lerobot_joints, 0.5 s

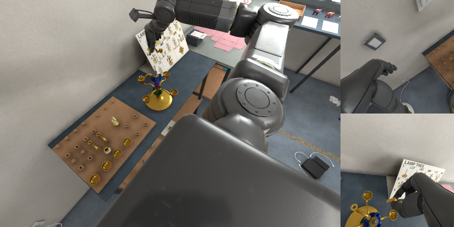R joints 97 88 -94 107 65 -65 56, 444 -499 325, 6 10 -99, 87 -50 0, 0, tips 15 39 124, 17 54 124, 7 45 63, -10 43 56, -22 42 51. L joints 101 44 -57 93 83 -115 45, 445 237 542, -26 0 -97, -97 0 26, 96, tips 15 12 123, 21 -106 124, 4 -106 125, -13 -107 122, -28 -104 102. Torso joints 380. Base. Head -55 57. Camera 32 -65 699, 31 -44 -84, -82 -58 0
{"right_j1.pos": 97.2, "right_j2.pos": 88.1, "right_j3.pos": -93.9, "right_j4.pos": 106.7, "right_j5.pos": 65.4, "right_j6.pos": -65.1, "right_j7.pos": 56.0, "right_grip.pos": 0, "right_thumb_x.pos": 15.5, "right_thumb_y.pos": 39.3, "right_thumb_z.pos": 123.6, "right_index_x.pos": 16.7, "right_index_y.pos": 53.8, "right_index_z.pos": 124.3, "right_middle_x.pos": 6.7, "right_middle_y.pos": 45.1, "right_middle_z.pos": 63.0, "right_ring_x.pos": -10.0, "right_ring_y.pos": 43.4, "right_ring_z.pos": 55.5, "right_little_x.pos": -22.0, "right_little_y.pos": 41.7, "right_little_z.pos": 50.7, "left_j1.pos": 101.4, "left_j2.pos": 44.4, "left_j3.pos": -57.1, "left_j4.pos": 93.4, "left_j5.pos": 83.3, "left_j6.pos": -115.5, "left_j7.pos": 45.4, "left_grip.pos": 100, "left_thumb_x.pos": 15.0, "left_thumb_y.pos": 12.0, "left_thumb_z.pos": 123.1, "left_index_x.pos": 21.1, "left_index_y.pos": -105.6, "left_index_z.pos": 124.2, "left_middle_x.pos": 4.0, "left_middle_y.pos": -106.2, "left_middle_z.pos": 125.3, "left_ring_x.pos": -12.6, "left_ring_y.pos": -106.9, "left_ring_z.pos": 121.5, "left_little_x.pos": -28.1, "left_little_y.pos": -104.4, "left_little_z.pos": 102.2, "t1.pos": 380.2, "forward.pos": 0.0, "left.pos": 0.0, "turn_left.pos": 0.0, "pan.pos": -54.9, "tilt.pos": 57.0}

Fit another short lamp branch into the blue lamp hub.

{"right_j1.pos": 97.1, "right_j2.pos": 88.3, "right_j3.pos": -94.0, "right_j4.pos": 106.1, "right_j5.pos": 65.8, "right_j6.pos": -64.3, "right_j7.pos": 55.3, "right_grip.pos": 0, "right_thumb_x.pos": 19.6, "right_thumb_y.pos": 56.3, "right_thumb_z.pos": 116.6, "right_index_x.pos": 18.8, "right_index_y.pos": 38.4, "right_index_z.pos": 117.7, "right_middle_x.pos": 6.7, "right_middle_y.pos": 45.2, "right_middle_z.pos": 63.0, "right_ring_x.pos": -10.1, "right_ring_y.pos": 43.7, "right_ring_z.pos": 55.4, "right_little_x.pos": -21.4, "right_little_y.pos": 41.3, "right_little_z.pos": 50.9, "left_j1.pos": 101.6, "left_j2.pos": 43.7, "left_j3.pos": -57.3, "left_j4.pos": 93.3, "left_j5.pos": 83.2, "left_j6.pos": -115.7, "left_j7.pos": 45.9, "left_grip.pos": 100, "left_thumb_x.pos": 15.0, "left_thumb_y.pos": 12.0, "left_thumb_z.pos": 123.1, "left_index_x.pos": 21.1, "left_index_y.pos": -105.6, "left_index_z.pos": 124.2, "left_middle_x.pos": 4.0, "left_middle_y.pos": -106.2, "left_middle_z.pos": 125.3, "left_ring_x.pos": -12.6, "left_ring_y.pos": -106.9, "left_ring_z.pos": 121.5, "left_little_x.pos": -28.2, "left_little_y.pos": -104.4, "left_little_z.pos": 102.2, "t1.pos": 380.2, "forward.pos": 2.6, "left.pos": 36.5, "turn_left.pos": -7.2, "pan.pos": -54.9, "tilt.pos": 57.0}
